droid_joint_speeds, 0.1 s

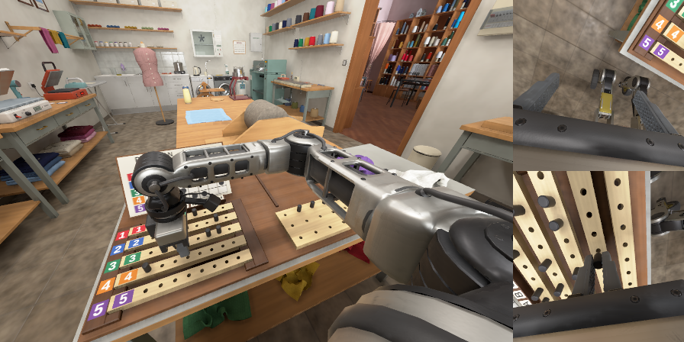R joints 83 26 -85 104 -96 93 3, 405 -55 69, 0 0 -100, -97 26 0, 12. L joints -29 129 39 127 120 -74 55, 333 228 183, 0 0 -100, 0 -100 0, 110. Torso joints 345. Base. Head -36 33. Camera 112 -52 438, 68 -49 -55, -59 -81 0

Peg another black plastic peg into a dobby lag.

[-0.03, -0.01, -0.03, -0.01, -0.04, -0.03, 0.00, 1.00, 0.00, -0.01, 0.00, 0.00, 0.00, 0.00, 0.00, 0.00, -0.001, 0.000, 0.000, 0.00, 0.00, 0.00]
